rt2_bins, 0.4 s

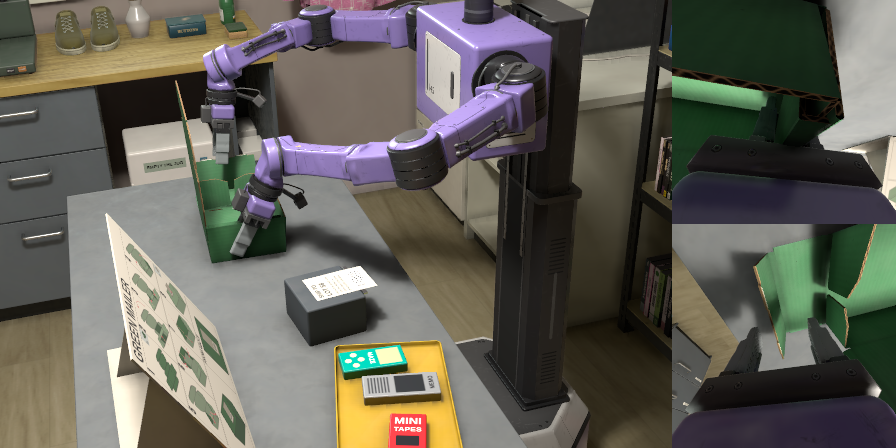R 588 -218 91, 15 13 -98, 4 99 14, 64. L 612 110 27, 49 -2 -87, 4 100 0, 24. Base. Camera 807 1725 923, -21 -86 -47, -96 27 -5

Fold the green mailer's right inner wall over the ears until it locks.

0 129 147 85 127 129 128 81 128 128 128 128 128 128 191 128 128 128
